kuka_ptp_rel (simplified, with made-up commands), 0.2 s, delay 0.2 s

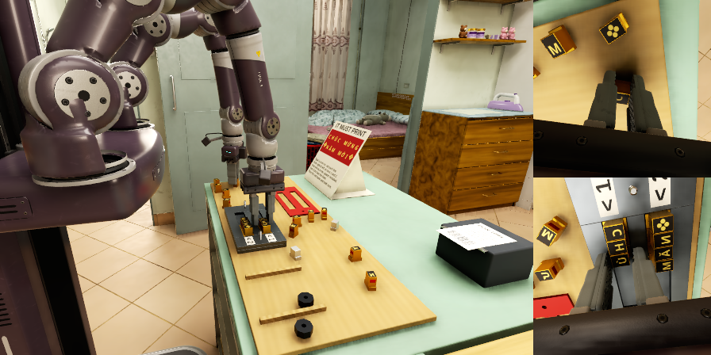R joints -29 31 33 100 -1 16 -61, 364 -23 48, 0 -1 -100, -100 -1 0, 26. L joints 22 31 34 107 0 9 -47, 348 306 35, -1 0 -100, 43 90 -1, 17. Torso joints 687. Base. Camera 204 -662 375, 25 91 -32, 97 -26 0

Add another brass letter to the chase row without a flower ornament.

R: PTP_REL {A1 2.04, A2 -1.39, A3 -0.23, A4 0.92, A5 0.21, A6 0.78, A7 4.78}
R: GRIP(32.1)
L: PTP_REL {A1 -3.31, A2 -4.44, A3 -1.26, A4 3.16, A5 -0.10, A6 2.56, A7 -0.60}
L: GRIP(0.1)
